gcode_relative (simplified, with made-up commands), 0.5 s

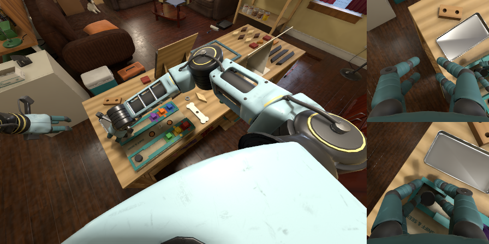R 467 127 76, 37 34 -87, 68 -73 0, 22, tips 19 -19 131, 19 19 131, -19 21 131, -19 -20 131. L 543 301 165, 40 -13 -90, -31 -95 0, 32, tips 19 24 131, 19 -23 131, -19 -24 131, -19 24 131. Base. Camera 112 -28 609, 42 -23 -88, -47 -88 0

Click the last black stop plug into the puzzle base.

T1 G91 G1 X-0.3 Y-0.3 Z-10.9 A0.0 B0.0 C0.0 S21.4
T1 M100 (middle) 0.0 -0.9 -1.0
T1 M100 (ring) 0.0 1.0 -1.0
T2 G91 G1 X0.0 Y0.0 Z0.0 A0.0 B0.0 C0.0 S32.1
